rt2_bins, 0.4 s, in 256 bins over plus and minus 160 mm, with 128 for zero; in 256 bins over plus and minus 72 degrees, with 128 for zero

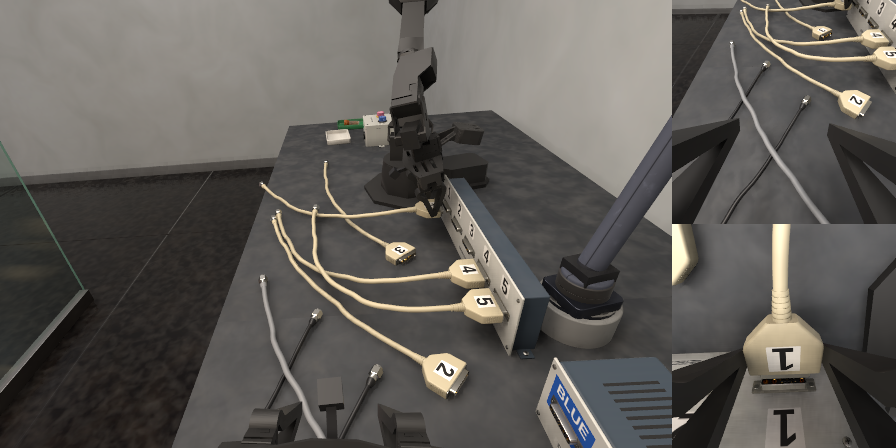R 87 -286 57, -25 4 -97, -18 -98 0, 52. L 355 127 114, -16 -79 -59, -97 24 -6, 66. Camera 372 306 414, -13 -84 -52, -98 20 -8

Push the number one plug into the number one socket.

0 124 130 129 129 128 128 72 128 128 128 128 128 128 0
